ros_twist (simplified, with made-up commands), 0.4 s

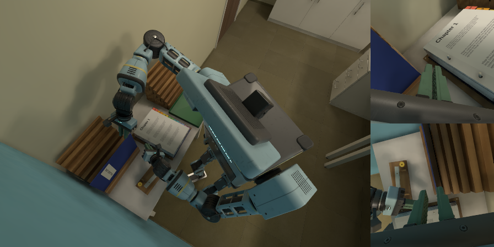R 458 -281 307, 30 17 -94, 57 -82 3, 17. L 370 -259 119, 10 -89 -44, -80 19 -57, 4. Base. Camera 400 170 1126, -26 -41 -87, -90 44 6

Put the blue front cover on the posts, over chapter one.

right_twist: {linear: {x: 0.038, y: 0.016, z: -0.048}, angular: {x: 0.00, y: 0.00, z: 0.00}}
right_gripper: {position: 0.014}
left_twist: {linear: {x: 0.000, y: 0.000, z: 0.000}, angular: {x: 0.00, y: 0.00, z: 0.00}}
left_gripper: {position: 0.007}
cmd_vel: {linear: {x: 0.000, y: 0.000}, angular: {z: 0.000}}
